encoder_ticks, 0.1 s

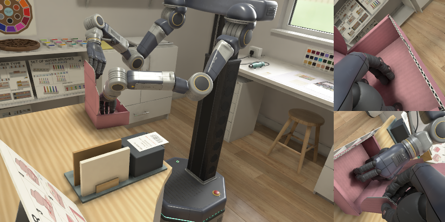R joints 11 47 -15 81 47 -99 -79, 572 -114 975, 37 -2 -93, -3 100 -3, 3, tips 15 40 120, 21 55 122, 4 60 123, -12 62 122, -26 80 109. L joints 9 56 -51 47 75 -77 -76, 560 4 837, 4 -1 -100, 12 99 0, 41, tips 16 -22 124, 24 -78 125, 6 -77 125, -10 -40 65, -21 -39 59. Torso joints 585. Base. Camera 1049 942 1389, -59 -68 -43, -78 61 10
2177,2580,1875,2968,2585,921,1153,3,15,40,120,21,55,122,4,60,123,-12,62,122,-26,80,109,2146,2685,1470,2587,2904,1170,1189,41,16,-22,124,24,-78,125,6,-77,125,-10,-40,65,-21,-39,59,585,0,0,2048

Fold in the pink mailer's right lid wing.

2164,2547,1888,3017,2558,957,1235,4,16,38,121,21,56,123,4,59,124,-12,56,122,-29,79,109,2146,2679,1469,2575,2902,1177,1176,45,15,-17,125,23,-77,125,6,-76,125,-10,-40,65,-21,-39,59,585,0,0,2048
